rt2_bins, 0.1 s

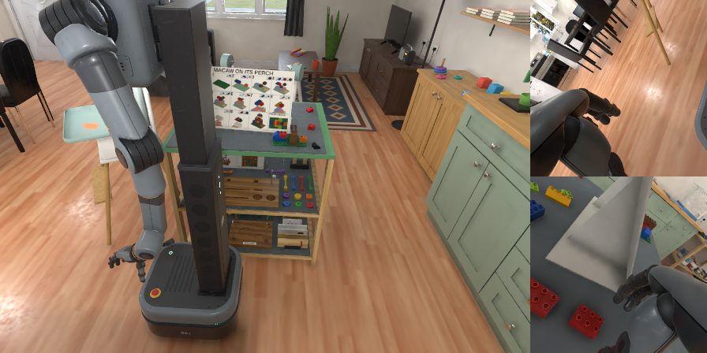R 73 -550 888, 1 1 -100, -94 35 0, 59, tips 17 9 124, 27 84 125, 6 84 125, -13 40 66. L 111 260 616, 20 14 -97, -85 52 -9, 96, tips 17 13 122, 29 -106 123, 6 -107 125, -18 -107 121. Base. Camera -375 911 1520, 3 -81 -59, -100 -5 2

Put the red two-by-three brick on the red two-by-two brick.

0 127 128 123 128 128 128 97 128 128 128 128 128 128 128 128 128 128 128 128 128 128 128 128 128 128 0 128 128 128 128 128 128 128 128 128 128 128 128 128 128 128
